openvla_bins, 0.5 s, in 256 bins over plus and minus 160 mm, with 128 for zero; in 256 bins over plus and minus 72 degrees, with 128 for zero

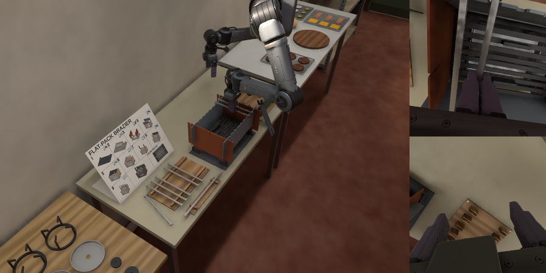R 36 -385 2065, 0 72 69, -28 -66 69, 94. L 146 -147 1887, 0 72 69, -55 57 -60, 7. Base. Camera 1389, 0 -72 -69

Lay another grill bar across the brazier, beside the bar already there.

128 128 128 128 128 128 255 127 128 129 128 128 128 63 128 128 128
